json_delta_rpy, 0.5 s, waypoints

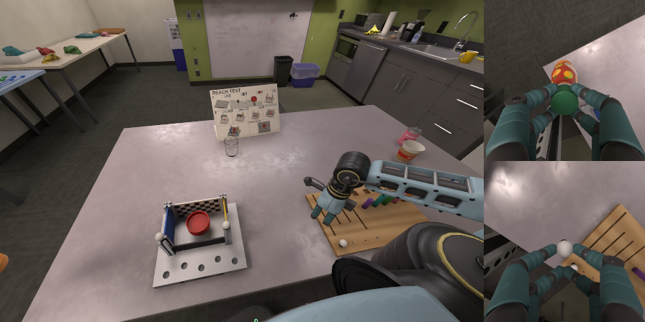R 261 -388 910, 0 0 -100, 42 -91 0, 20, tips 18 -17 130, 19 19 131, -19 5 128, -19 -7 129. L 491 470 1147, 0 0 -100, 74 -67 0, 16, tips 19 16 130, 19 -16 130, -19 -13 130, -19 12 130. Base. Camera 126 -34 1431, 64 -31 -70, -43 -90 0

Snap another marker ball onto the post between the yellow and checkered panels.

{"right": {"position": {"x": 85.4, "y": 109.7, "z": 31.9}, "rotation": {"roll": 0.4, "pitch": -0.3, "yaw": -24.8}, "grip": 0.05, "thumb": {"thumb_x": 0.0, "thumb_y": 9.8, "thumb_z": -3.4}, "index": {"index_x": 0.0, "index_y": -15.9, "index_z": -5.4}, "middle": {"middle_x": 0.0, "middle_y": -8.9, "middle_z": -4.6}, "ring": {"ring_x": 0.0, "ring_y": 9.3, "ring_z": -4.4}}, "left": {"position": {"x": -0.4, "y": -0.1, "z": 1.5}, "rotation": {"roll": -0.1, "pitch": 0.0, "yaw": 0.0}, "grip": 0.00, "thumb": {"thumb_x": -1.2, "thumb_y": -24.9, "thumb_z": -12.9}, "index": {"index_x": 7.0, "index_y": 36.0, "index_z": -24.5}, "middle": {"middle_x": 8.0, "middle_y": 28.0, "middle_z": -17.0}, "ring": {"ring_x": 8.0, "ring_y": -29.0, "ring_z": -17.0}}, "base": {"forward": -0.1, "left": 0.2, "turn_left": 0.0}}
